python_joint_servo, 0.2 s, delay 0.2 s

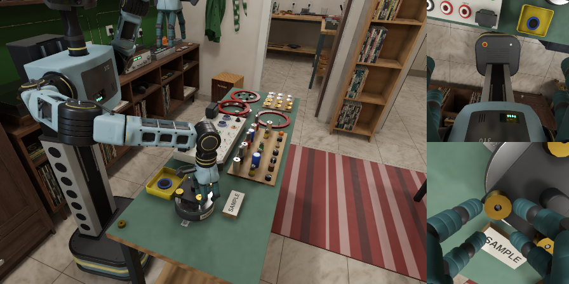R joints 99 36 -113 66 -76 77 85, 587 -269 104, 0 0 -100, -53 85 0, 27, tips 19 -21 131, 19 21 131, -19 20 131, -19 -20 131. L joints 154 -6 -128 46 -18 111 -46, 412 0 510, 0 0 -100, 0 -100 0, 112, tips 19 66 131, 19 -66 131, -19 -66 131, -19 66 131. Torso joints 674. Base. Camera 702 -811 680, -14 82 -56, 98 19 3
right.servo_j([1.730, 0.628, -1.977, 1.147, -1.325, 1.343, 1.475])
right.gripper.move(0.027)
right.move_thumb(0.019, -0.021, 0.131)
right.move_index(0.019, 0.021, 0.131)
right.move_middle(-0.019, 0.020, 0.131)
right.move_ring(-0.019, -0.020, 0.131)
left.servo_j([2.684, -0.109, -2.225, 0.809, -0.321, 1.943, -0.805])
left.gripper.move(0.112)
left.move_thumb(0.019, 0.066, 0.131)
left.move_index(0.019, -0.066, 0.131)
left.move_middle(-0.019, -0.066, 0.131)
left.move_ring(-0.019, 0.066, 0.131)
torso.move(0.674)
base.move(0.000, 0.000, 0.000)

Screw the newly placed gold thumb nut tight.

right.servo_j([1.719, 0.648, -1.945, 1.195, -1.356, 1.353, 1.033])
right.gripper.move(0.003)
right.move_thumb(0.019, -0.004, 0.125)
right.move_index(0.019, -0.003, 0.121)
right.move_middle(-0.019, -0.005, 0.120)
right.move_ring(-0.019, 0.005, 0.120)
left.servo_j([2.683, -0.110, -2.226, 0.808, -0.321, 1.943, -0.806])
